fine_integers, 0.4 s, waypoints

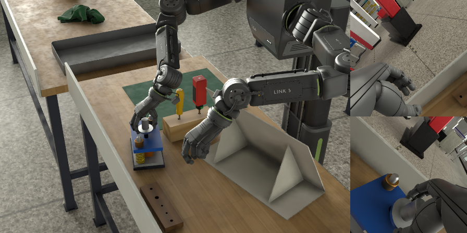R 557 27 110, -1 0 -100, 100 6 -1, 47, tips 12 11 104, 20 70 105, 5 70 105, -8 34 53, -18 33 48. L 524 448 296, 0 0 -100, -100 -10 0, 24, tips 13 -21 105, 20 -58 106, 5 -58 105, -9 -34 55, -19 -34 49. Base. Camera 873 1370 1093, -25 -79 -56, -95 31 -1
55710,2701,10969,-21437,-22849,181,4677,1223,1067,10449,2030,6995,10523,546,7013,10503,-789,3385,5281,-1755,3305,4777,52386,44825,29609,23278,-21088,31,2391,1268,-2130,10490,2023,-5773,10552,486,-5791,10545,-861,-3407,5524,-1856,-3416,4856,0,0,0

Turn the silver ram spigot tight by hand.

55678,2729,10999,-28969,-12160,94,4747,1206,1002,10417,2030,7089,10535,527,7203,10509,-793,3389,5200,-1739,3307,4841,52438,44879,29561,23269,-21108,35,2411,1191,-2113,10491,2020,-5778,10551,485,-5786,10548,-864,-3416,5485,-1829,-3416,4817,7,1,0
